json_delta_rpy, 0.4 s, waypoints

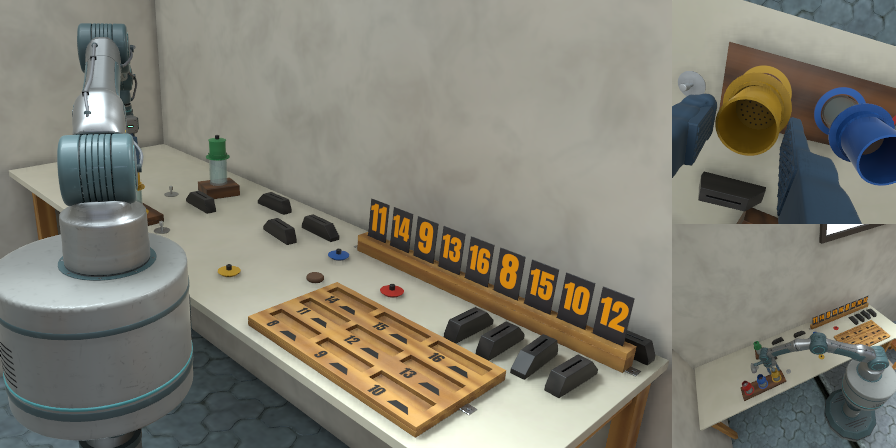R 303 686 158, 0 0 -100, -9 100 0, 56. Base. Camera -304 -1155 740, 55 75 -37, 81 -58 3

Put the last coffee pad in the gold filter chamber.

{"arm": {"position": {"x": 18.5, "y": -52.2, "z": 33.8}, "rotation": {"roll": 0.7, "pitch": 0.0, "yaw": 3.7}}, "base": {"forward": 0.0, "left": -0.3, "turn_left": 0.0}}
